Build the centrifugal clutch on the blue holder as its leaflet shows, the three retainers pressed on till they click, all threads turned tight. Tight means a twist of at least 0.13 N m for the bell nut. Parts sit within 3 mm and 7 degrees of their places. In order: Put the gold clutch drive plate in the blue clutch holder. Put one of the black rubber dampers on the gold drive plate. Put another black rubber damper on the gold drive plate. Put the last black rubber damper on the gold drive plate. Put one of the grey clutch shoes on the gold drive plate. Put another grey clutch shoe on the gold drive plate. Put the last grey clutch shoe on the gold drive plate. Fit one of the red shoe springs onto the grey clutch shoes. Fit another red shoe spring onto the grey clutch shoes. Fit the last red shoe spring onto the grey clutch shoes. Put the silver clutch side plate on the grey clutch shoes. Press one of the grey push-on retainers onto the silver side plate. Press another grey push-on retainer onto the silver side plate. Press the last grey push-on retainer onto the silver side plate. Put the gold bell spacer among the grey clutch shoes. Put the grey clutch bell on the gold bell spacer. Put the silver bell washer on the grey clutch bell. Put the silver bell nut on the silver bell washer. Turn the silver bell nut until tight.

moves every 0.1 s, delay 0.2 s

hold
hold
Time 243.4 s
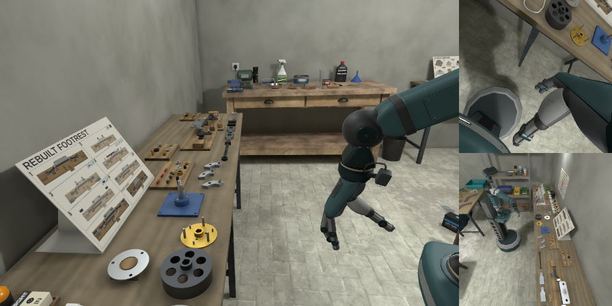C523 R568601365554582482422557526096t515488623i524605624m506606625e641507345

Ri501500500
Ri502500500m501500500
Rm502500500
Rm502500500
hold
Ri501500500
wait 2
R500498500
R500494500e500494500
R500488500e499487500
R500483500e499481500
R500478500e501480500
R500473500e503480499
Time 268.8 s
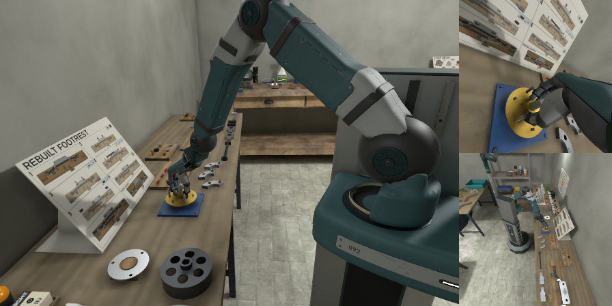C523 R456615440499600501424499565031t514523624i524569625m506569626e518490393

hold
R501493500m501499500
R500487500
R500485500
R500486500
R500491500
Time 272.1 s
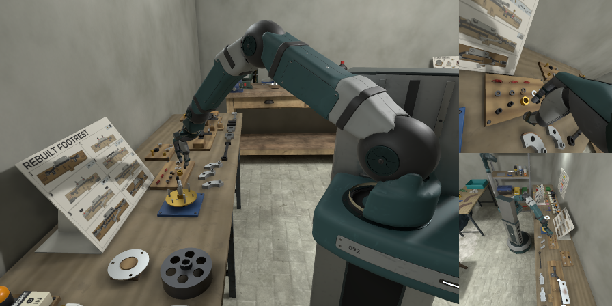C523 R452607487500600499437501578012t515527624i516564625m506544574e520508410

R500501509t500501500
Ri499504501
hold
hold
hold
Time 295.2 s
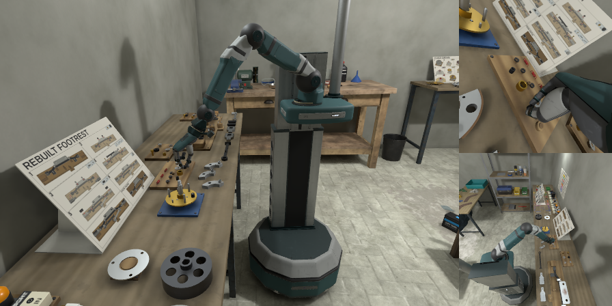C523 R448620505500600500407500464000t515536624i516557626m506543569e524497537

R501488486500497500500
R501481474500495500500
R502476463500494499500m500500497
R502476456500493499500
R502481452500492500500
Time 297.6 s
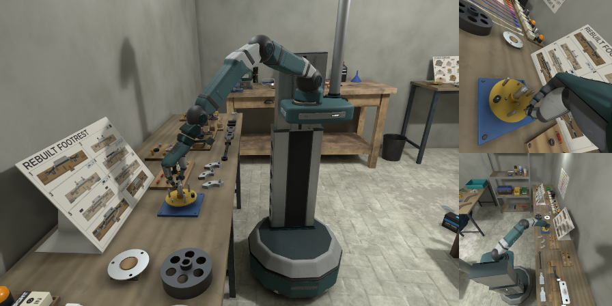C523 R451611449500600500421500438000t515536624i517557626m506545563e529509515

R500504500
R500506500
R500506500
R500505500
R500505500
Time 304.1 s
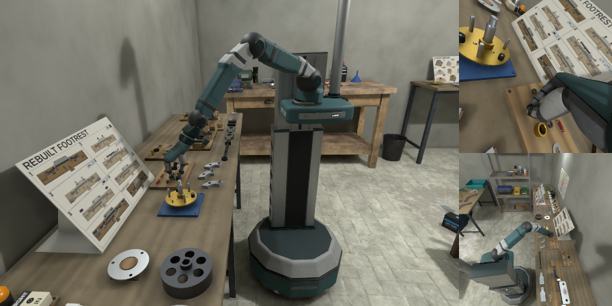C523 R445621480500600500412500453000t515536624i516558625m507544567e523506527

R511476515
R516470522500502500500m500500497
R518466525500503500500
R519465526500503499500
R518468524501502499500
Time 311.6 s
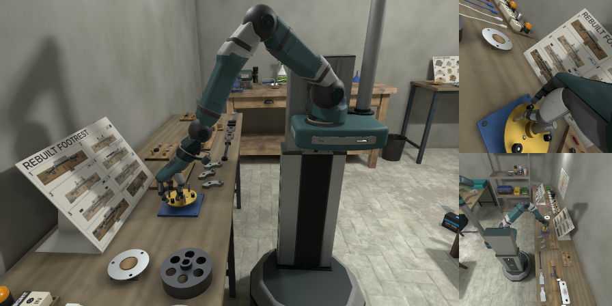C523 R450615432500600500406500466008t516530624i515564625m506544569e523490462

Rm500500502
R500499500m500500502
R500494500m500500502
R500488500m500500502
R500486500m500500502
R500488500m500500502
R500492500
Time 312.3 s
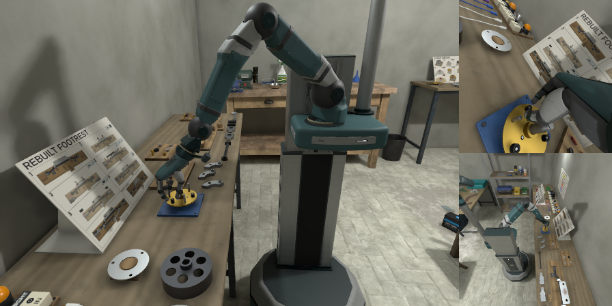C523 R450612432499600500406499466009t515530624i515564625m506543573e525488463

hold
hold
Rt500498500i501500500m500498500
Rt500482500i505487498m499498505
Rt500473500m499501508
Ri503488498m499501509
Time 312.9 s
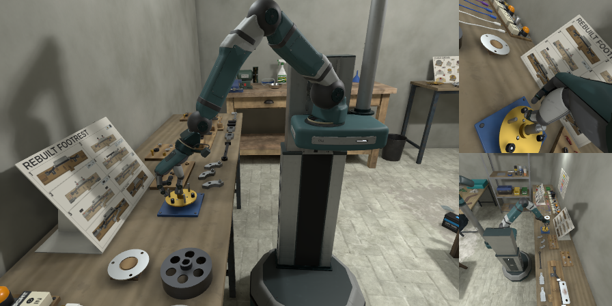C523 R450609432500600500406500466009t515529624i516564625m506542574e527486463

Ri501495499m500501508
Rm500499506
Rm500499506
Rm500499506
Rm500499506
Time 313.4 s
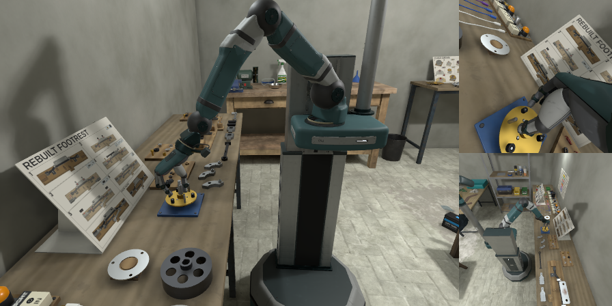C523 R450609432500600500406500466028t515503624i520550623m505542587e527486463

Rm500499506
Rm500500506
Rm500500506
Rm500501506
R500498500m500501506
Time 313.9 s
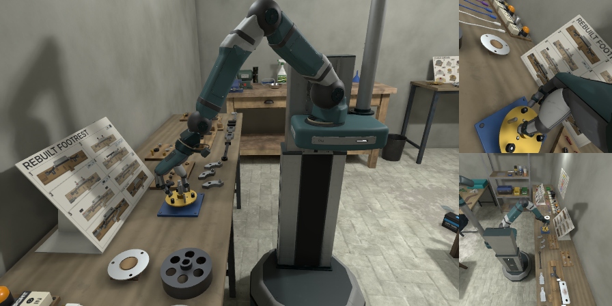C523 R450609432500600500406500466027t515503624i520550623m505541597e527486463

R500487500m500501506
R501474502m500501506
R506467512500502499500m500501506
R512467524500504498500m500502506
R517478536501506498500m499502506
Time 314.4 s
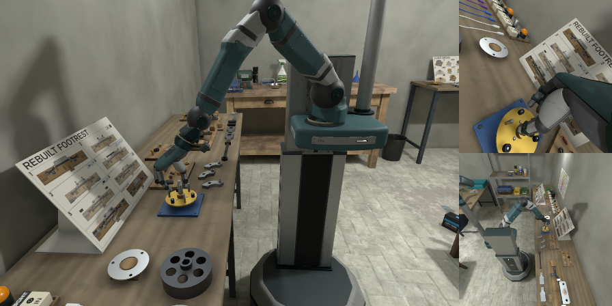C523 R451602433499600500406499467028t515503624i520550623m505542606e532481466

R521491545501508498500m500503506
R522499548501509498500m500503506
R523500549501510497500m500503506
R523500550501510497500m500503505
R523500551501510498500m499503505
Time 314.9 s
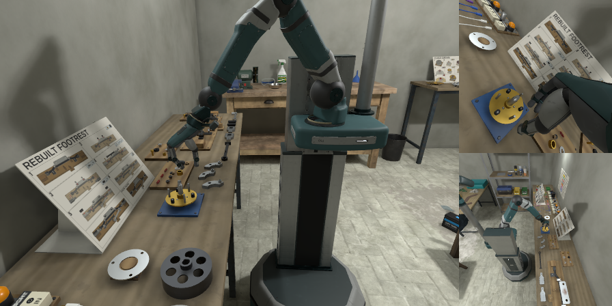C523 R461594454503600500402503480030t515503624i520550623m505546616e542472476

R522500551501511498500
R522501551500512497500
R523501551500512497500
R523500552501513497500
R523501552500513497500
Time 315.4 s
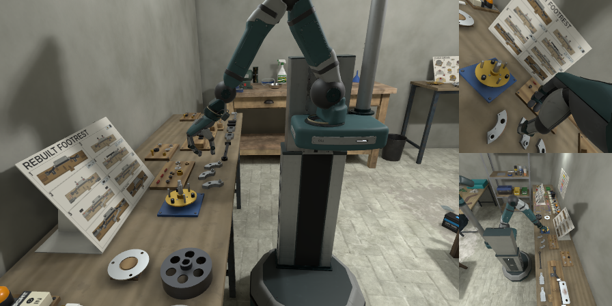C523 R473594479507600499400507500032t515503624i520550623m504550622e550467484

R522505551500513498500
R519518544500512498500
R515531535500509498500
R508536522501505499500
R503534510
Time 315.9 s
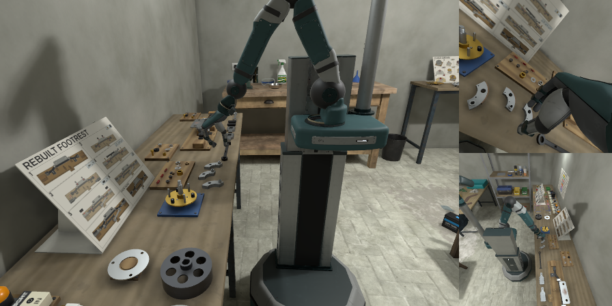C523 R484599502510599497403511523032t515503624i520550623m504550622e549468492

R502525504
R501517502
R501508501500500500500
hold
hold
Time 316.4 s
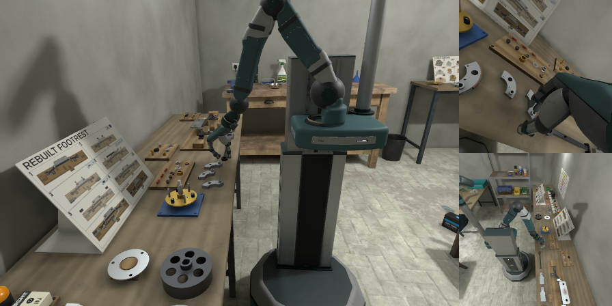C523 R485613506511599497404511525032t515503624i520550623m504550622e538475496

R500500500
hold
hold
hold
R500506500
R500513500
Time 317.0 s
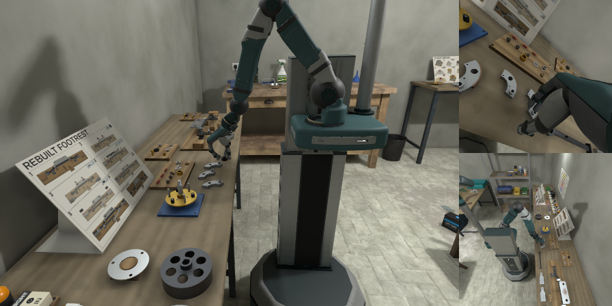C523 R485613507511599497404511526032t515503624i520550623m504550622e538475496

R500516499
R500516499
R500513500
R500509501
R499505503500501500500
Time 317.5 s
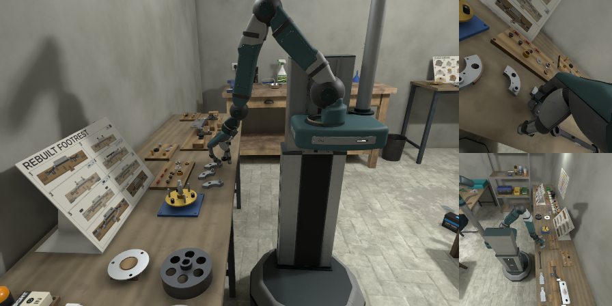C523 R485620506511599497404511525032t515503624i520550623m504550622e531480498

R499501505
R500500507500502500500
R500500509500503500500
R500500511500503500500m501500499
R499500511500502500500m501501499
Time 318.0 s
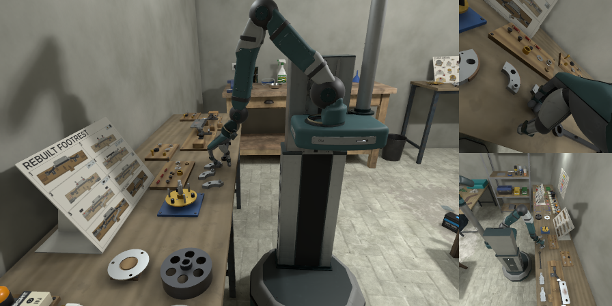C523 R485622509511599497405511528032t515503624i520550623m504550622e530481500

R498500510500502500500
R497500510500502500500m500501500
R496500511500502500500
R496500510500502500500m499500501
R495499509500502500500
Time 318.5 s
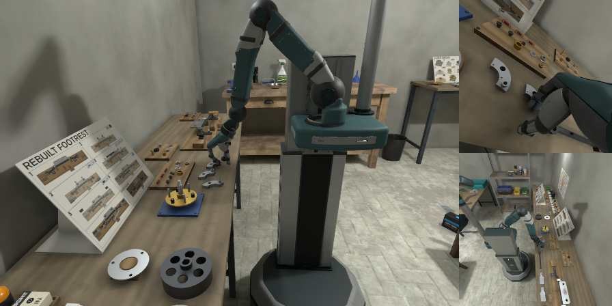C523 R484622514511599496406512532032t515503624i520550623m505550621e530482502

R494499509m499499501
R493500509500501500500m500499501
R493500508500501500500
R492500507i501501500m501500500
R492500505i501502500m501501499
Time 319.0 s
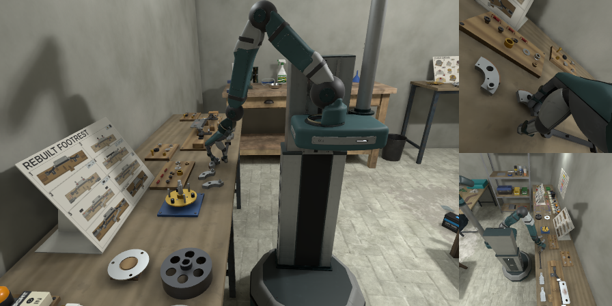C523 R481622519511599496407512535031t515503624i520549623m504549622e530483504

R495499502i501503500
R499496500i501504501
R499489500
R496485500501497500500i499500500m499500500
R489489500503493499500i499498500
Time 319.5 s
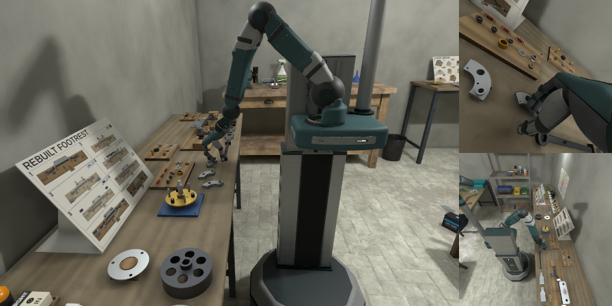C523 R478620520511599496407512535033t515503624i522551623m505550622e531482504

R482496501505489498500
R481499501505489498500
R485499501504491499500i500499500
R489499501503494499500
R492500500502496499500
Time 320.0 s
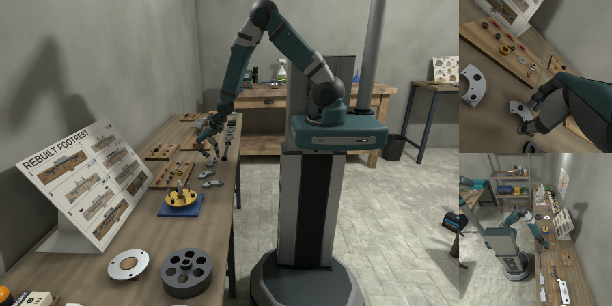C523 R471617521513599505403512521032t515503624i521550623m504550622e530482503

R496500500501498500500
R499500500
hold
hold
hold
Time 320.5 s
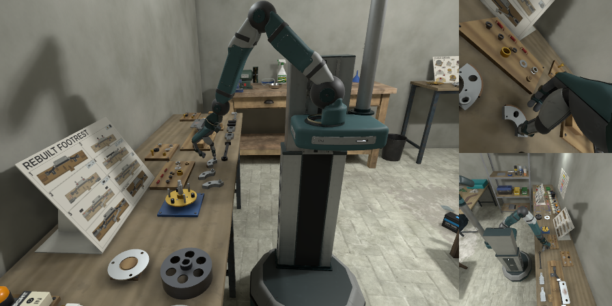C523 R468616521514599508402512517032t515503624i521550623m504550622e529483503

R501502496500499500500
R502505493500498500500
R501510493
R500514495500499500500
R500514498
R501512499
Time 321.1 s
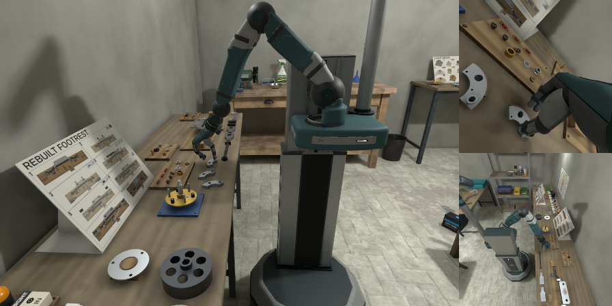C523 R469619519514599508402512515032t515503624i521550623m504550622e528484502

R500509500
R500507500
hold
hold
Ri500501500
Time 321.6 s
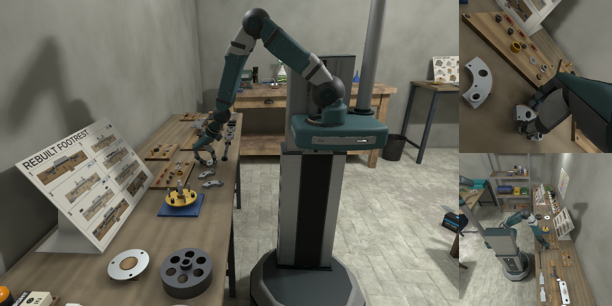C523 R469625519513599508402512515032t515503624i521549623m504550622e524488503

hold
Rt500516500i500502500
Rt499519500
Rt499518500
Rt498517499i500501501
Rt497518499i500498501m501498500
Rt497518498i500495499m501497499
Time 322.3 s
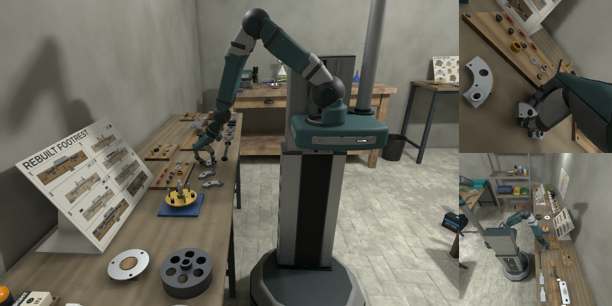C523 R469625519513599508402512515022t514514625i521551623m504551622e524488503

Rm501494498
Rt501516498m501492496
Rt504516498m500490494
Rt506516499m500489493
hold
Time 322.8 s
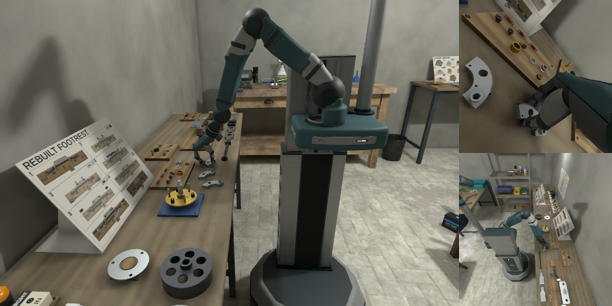C523 R469624519513599508402512515021t510515625i521551624m506552623e524488503

hold
R498493490500497500500
R496484479500495500500
R493477467500492500500
R491473459500490500500
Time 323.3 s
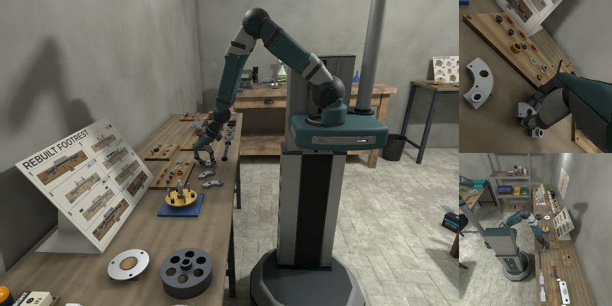C523 R468623516513599509401512512022t515514626i521551624m507551622e526486500

R490472454500489500500
R490473453500489500500
R490473452500488500500
R490473452500488500500
R490474451500489500500
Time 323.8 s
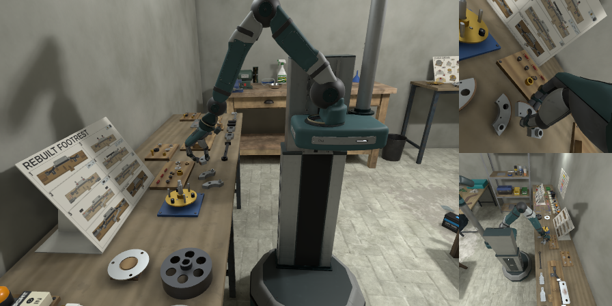C523 R464610497511599511401512495022t516514626i521551624m507551622e532479490

R489476450500489500500
R488481448500489500500
R489487446500489500500
R489493445500489500500
R489497444500489500500
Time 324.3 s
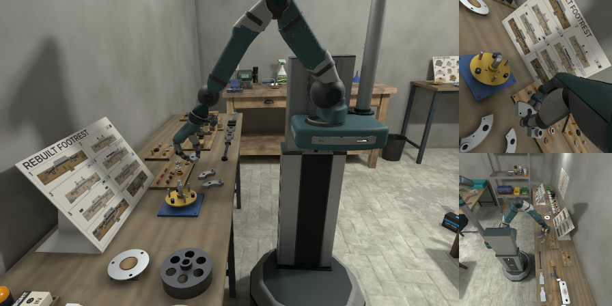C523 R458597468508599514405512472022t516514626i521551624m507551622e538474478

R489500444500489500500
R489500445500490500500
R489500445500490500500
R489500444500490500500
R489500445500491501500
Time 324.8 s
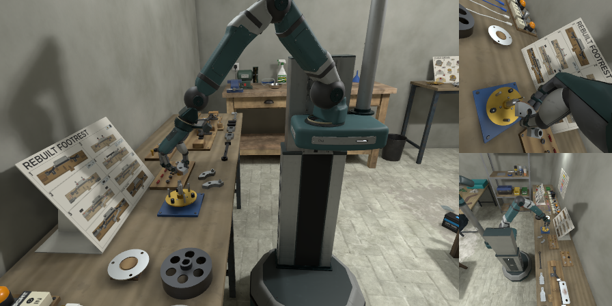C523 R452595440506599516412513454022t516514626i521551624m507551622e533480466

R489500445499491501500
R490500445500492500500
R490500446500492500500
R489500446500492501500
R489500447499493501500
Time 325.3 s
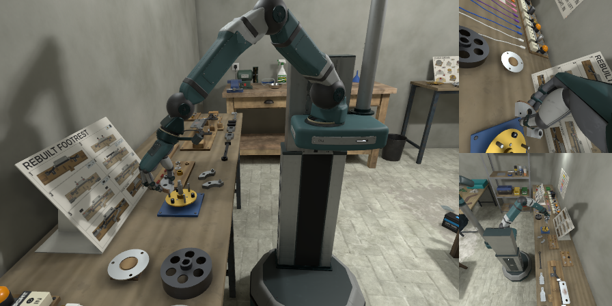C523 R446596411503598517421513440022t516514626i521551624m507551622e528489454

R491500455499494501500
R494499464500495500500
R496499474500497500500
R497500483
R499500492499499501500
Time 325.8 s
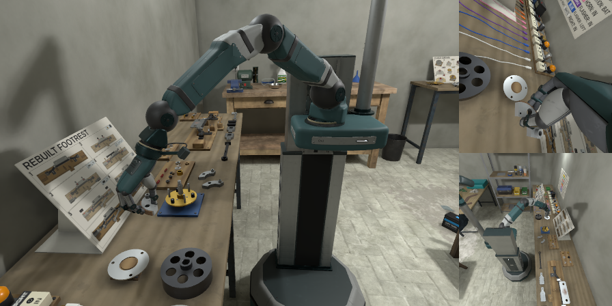C523 R441596388501598518429513431022t516514626i521551624m507551622e524500444

R500499497
hold
hold
hold
hold
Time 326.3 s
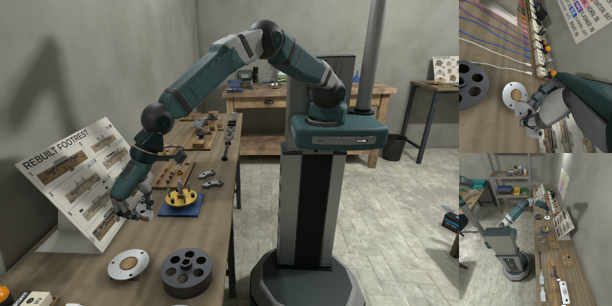C523 R441596384500599517430512430022t516514626i521551624m507551622e524501443

hold
B498500500
B490500500
B478500500
B466500500
B456500500
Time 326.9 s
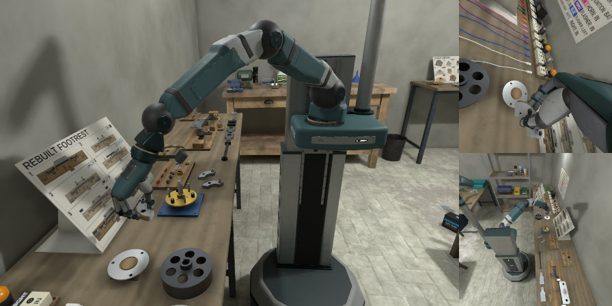C523 R441596388500599517429512430022t516514626i521551624m507551622e525501447

B447500501
B441500501
B436500500
B434500500
B434500500
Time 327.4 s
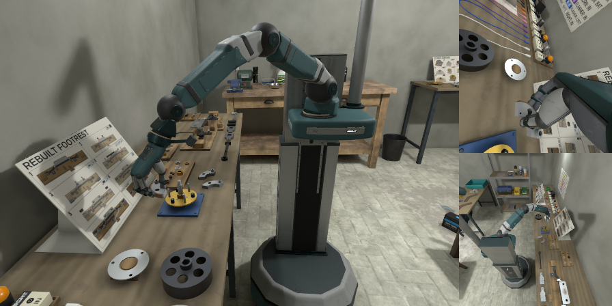C523 R444596418500599517429512430022t516514626i521551624m507551622e527501476

B436500500
B440500499
B446500499
B454500500
B463500500
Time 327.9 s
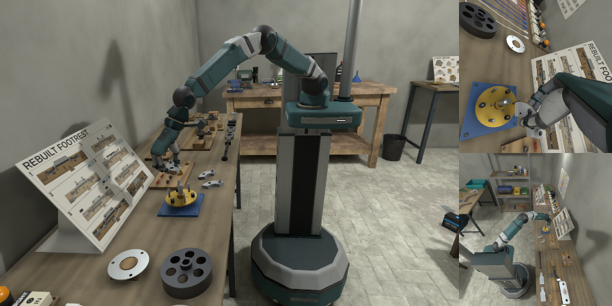C523 R447595451500599516429511430022t516514626i521551624m507551622e531501509

B474500500
B486500500
B496500497
B501500489
B502500478
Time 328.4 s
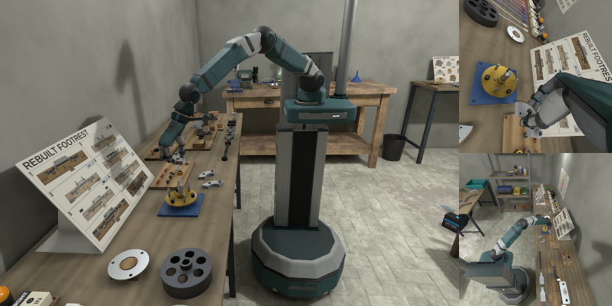C523 R448596463500599517429511430022t516514626i521551624m507551622e532501521

R499499502 B501500466
B501500455
R500500501 B502500445
R500500501 B502500438
B502500432
